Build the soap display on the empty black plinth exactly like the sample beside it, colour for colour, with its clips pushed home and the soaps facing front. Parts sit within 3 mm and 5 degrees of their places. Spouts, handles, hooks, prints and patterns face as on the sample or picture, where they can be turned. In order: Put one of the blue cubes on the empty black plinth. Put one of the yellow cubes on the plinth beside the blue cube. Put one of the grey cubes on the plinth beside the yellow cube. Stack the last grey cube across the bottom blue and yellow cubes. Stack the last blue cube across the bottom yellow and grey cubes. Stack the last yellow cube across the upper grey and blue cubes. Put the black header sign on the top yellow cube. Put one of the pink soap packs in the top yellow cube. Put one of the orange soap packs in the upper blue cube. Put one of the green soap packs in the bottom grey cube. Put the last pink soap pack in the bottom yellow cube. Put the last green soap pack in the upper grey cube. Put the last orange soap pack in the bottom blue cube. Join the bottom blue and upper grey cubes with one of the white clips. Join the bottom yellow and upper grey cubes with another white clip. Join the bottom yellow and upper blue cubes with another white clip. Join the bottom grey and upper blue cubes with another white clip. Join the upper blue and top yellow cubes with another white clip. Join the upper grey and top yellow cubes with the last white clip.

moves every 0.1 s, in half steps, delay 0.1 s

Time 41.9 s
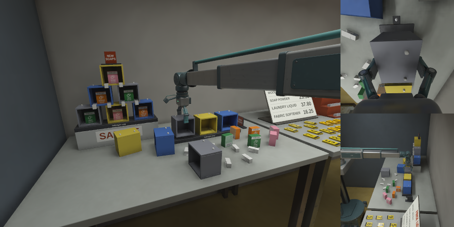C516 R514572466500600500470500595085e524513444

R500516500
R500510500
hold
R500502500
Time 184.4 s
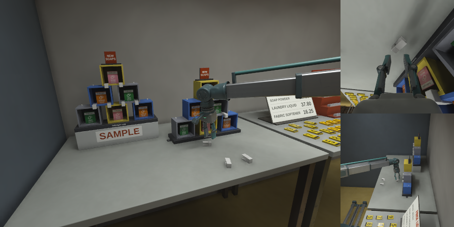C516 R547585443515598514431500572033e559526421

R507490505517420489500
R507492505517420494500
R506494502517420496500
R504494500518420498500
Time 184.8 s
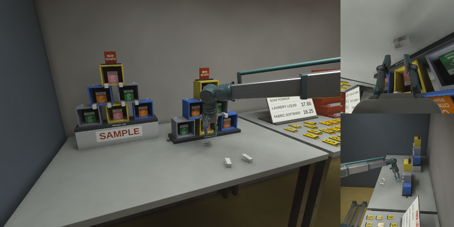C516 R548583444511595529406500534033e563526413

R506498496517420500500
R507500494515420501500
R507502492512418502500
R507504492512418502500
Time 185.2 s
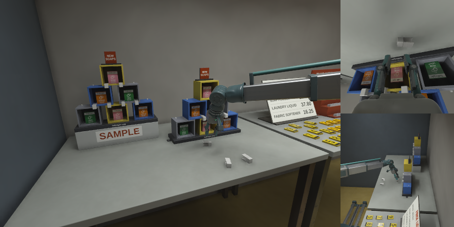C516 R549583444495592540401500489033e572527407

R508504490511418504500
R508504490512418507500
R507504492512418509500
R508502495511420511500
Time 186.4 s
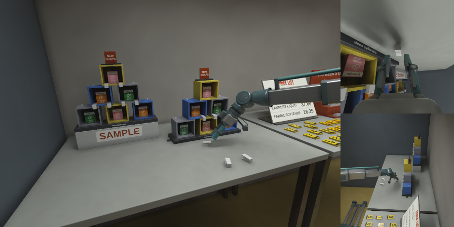C516 R553586441440580508487500401033e604535419

hold
hold
hold
R494516500
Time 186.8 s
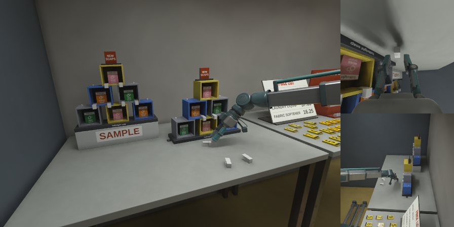C516 R553587441438579504493500400033e605537421

R489532500
R483542500
R483542500
R487530499
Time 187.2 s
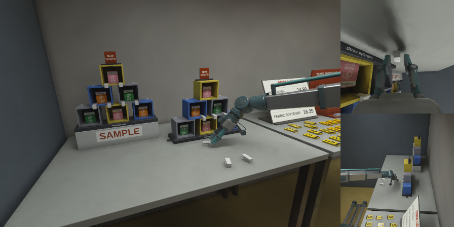C516 R551592441438579504493500400033e604540421

hold
hold
R500500500500500500476
hold
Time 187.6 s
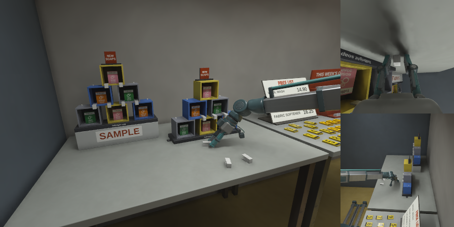C516 R550595441439579504493500400033e602544421

hold
hold
hold
hold
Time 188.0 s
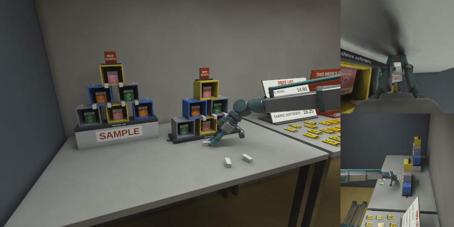C516 R550595441439579504493500400017e602543421

hold
hold
R498478499500506500500
R494458500500512500500
R482452502500532500500
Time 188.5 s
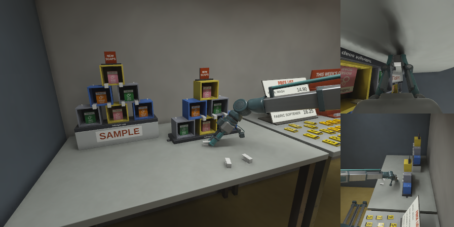C516 R550593441439579505492500400017e602543421

R469462503500552500500
R459464506500568500500
R455456506500574500500
R454446508500576500500
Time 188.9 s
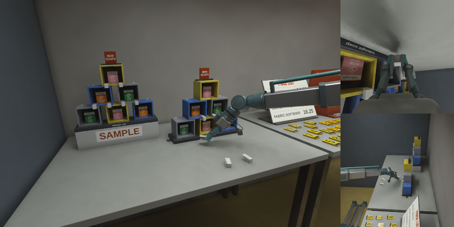C516 R545587441443579522464500407017e597537414

R455438506502576501500
R455436506502578501500
R457436505502578501500
R461438502501578503500
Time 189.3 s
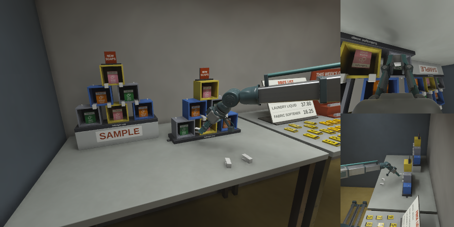C516 R537577442458579544428500430017e584529404

R464446499501574503500
R467458507502560501500
R473474520500544500500
R483488521
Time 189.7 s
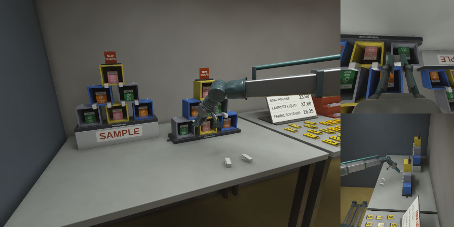C516 R531568443478579557407500463017e567521398

hold
hold
hold
hold
R498500512502502501500
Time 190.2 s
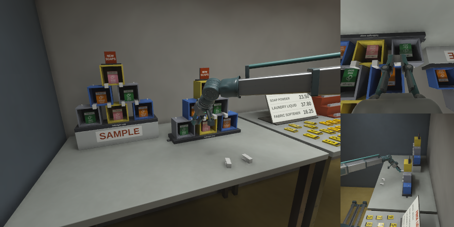C516 R530567445482579559405500470017e562519399

R496500522
R492500531
R490500531
R493500523
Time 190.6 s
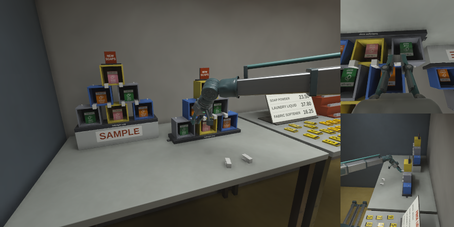C516 R529567448482579559404500471017e561520402

hold
hold
hold
hold
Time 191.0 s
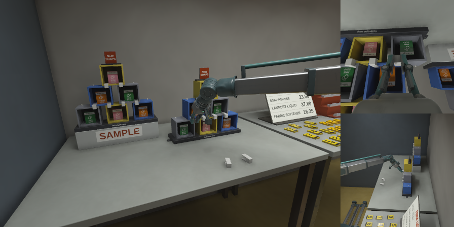C516 R528567450482579559404500471017e560520404

R506504511500472500500
R511504517499454502500
R506504513499478502500
R492504505500524500500
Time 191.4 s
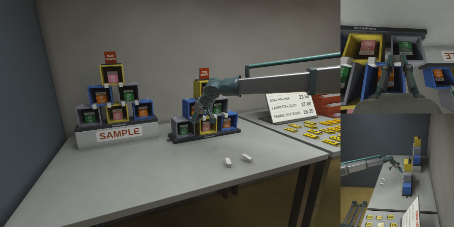C516 R530567451473579555410499457017e564520406

R477504500501562498500
R474504501501572498500
R486504503502530501500
R503504508501480503500
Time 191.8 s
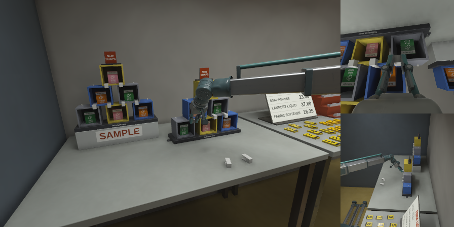C516 R527567451491579561401500484017e556520404

R519504512499438502500
R522504515500430500500
R509502510500470500500
R492502503500522500500
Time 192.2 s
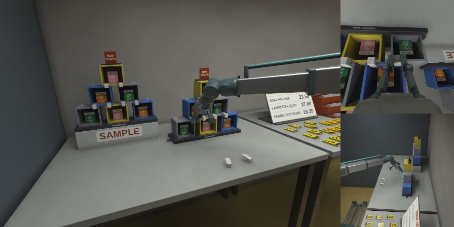C516 R529567452473579556410499457017e564520406

R479502498501562498500
R475502499501570498500
R489502502502530501500
R503502508501484503500
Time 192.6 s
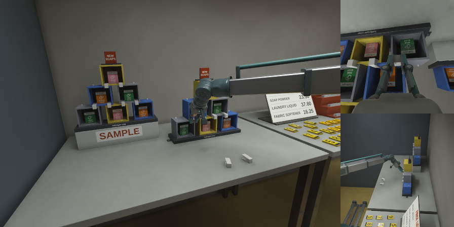C516 R527567452490579561401500484017e555520405

R510502506499466502500
R509502505500474500500
hold
hold
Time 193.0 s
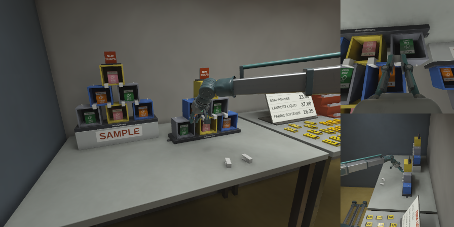C516 R528567452482579559404499471017e559520406

hold
hold
R505502510500474500500
R508502518500454500500
R502502516500478500500
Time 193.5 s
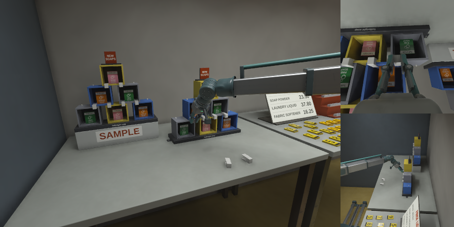C516 R528567452480579559405500468017e561520406

R489502511500524500500
R477504504500562500500
R475504503500570500500
R487504506500530500500
